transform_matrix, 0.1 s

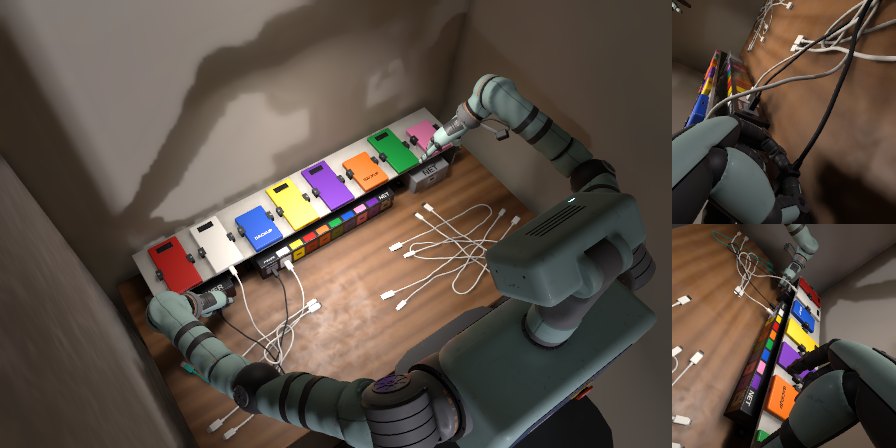R 497 -267 1047, 8 -2 -100, 25 97 0, 61, tips 13 -11 103, 13 89 104, 5 37 62. L 540 348 828, 22 -6 -97, -2 100 -6, 1, tips 16 -30 90, 17 -49 92, 6 -38 53. Base. Camera -61 446 2074, 44 -32 -84, -56 -83 2
right matrix: -0.965 0.250 0.083 0.497 0.250 0.968 -0.020 -0.267 -0.085 0.002 -0.996 1.047; gripper: 0.061; thumb: 0.013 -0.011 0.103; index: 0.013 0.089 0.104; middle: 0.005 0.037 0.062
left matrix: -0.976 -0.017 0.219 0.540 -0.030 0.998 -0.060 0.348 -0.218 -0.065 -0.974 0.828; gripper: 0.001; thumb: 0.016 -0.030 0.090; index: 0.017 -0.049 0.092; middle: 0.006 -0.038 0.053
base: 0.000 0.000 0.000

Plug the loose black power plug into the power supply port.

right matrix: -0.965 0.250 0.082 0.497 0.250 0.968 -0.019 -0.267 -0.084 0.002 -0.996 1.046; gripper: 0.060; thumb: 0.013 -0.010 0.103; index: 0.014 0.089 0.104; middle: 0.005 0.037 0.063
left matrix: -0.975 -0.025 0.219 0.542 -0.039 0.998 -0.058 0.349 -0.217 -0.065 -0.974 0.827; gripper: 0.000; thumb: 0.018 -0.043 0.083; index: 0.018 -0.036 0.083
